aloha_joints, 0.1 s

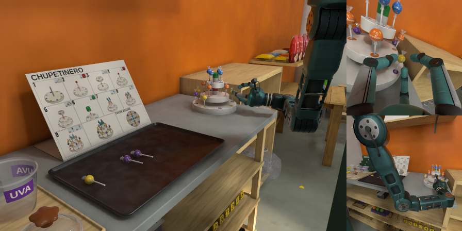R joints 44 12 82 95 -85 9, 574 -185 907, 100 2 2, 2 -99 -12, 33, tips 0 -25 153, 21 12 153, -21 12 153. Torso joints 600. Base. Camera -341 796 1237, 79 -51 -33, -55 -84 -1
[0.775, 0.214, 1.436, 1.656, -1.484, 0.150, 0.22, 0.000, -0.025, 0.153, 0.021, 0.012, 0.153, -0.021, 0.012, 0.153, 0.600, 0.000, 0.000, 0.000]

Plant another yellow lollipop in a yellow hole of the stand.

[0.819, 0.302, 1.488, 1.552, -1.548, 0.380, 0.23, 0.000, -0.026, 0.153, 0.022, 0.013, 0.153, -0.022, 0.013, 0.153, 0.600, 0.000, 0.000, 0.000]
